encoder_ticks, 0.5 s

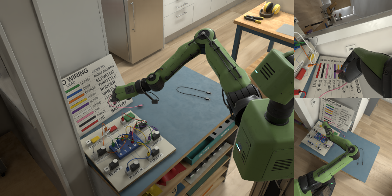R joints -23 104 115 -32 63, 556 -444 1090, 53 -48 -70, 83 45 32, 2, tips 15 35 124, 16 58 126, 7 45 62, -10 43 55. Torso joints 722. Base. Camera 469 539 1941, -5 -75 -66, -99 10 -4
1786,3229,3358,1685,2765,2,15,35,124,16,58,126,7,45,62,-10,43,55,722,0,0,2048

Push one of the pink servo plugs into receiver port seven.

1765,3259,3518,1401,2704,0,17,52,118,19,40,119,7,45,63,-10,43,56,723,0,0,2048
